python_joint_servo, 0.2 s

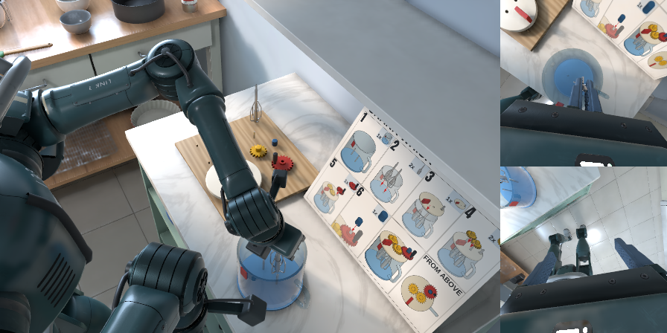R joints -19 134 43 133 -49 74 -119, 292 -197 1142, 0 0 -100, 0 -100 0, 110. L joints 105 5 -105 90 -96 90 -56, 485 6 1036, 33 27 -91, 65 -76 1, 7. Torso joints 438. Base. Camera 315 -424 1746, 17 65 -74, 97 -25 0
right.servo_j([-0.326, 2.331, 0.750, 2.322, -0.848, 1.290, -2.083])
right.gripper.move(0.110)
left.servo_j([1.833, 0.084, -1.836, 1.564, -1.676, 1.571, -0.974])
left.gripper.move(0.007)
torso.move(0.438)
base.move(0.000, 0.000, 0.000)

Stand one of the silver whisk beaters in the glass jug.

left.servo_j([1.823, 0.083, -1.843, 1.564, -1.685, 1.563, -0.969])
left.gripper.move(0.000)
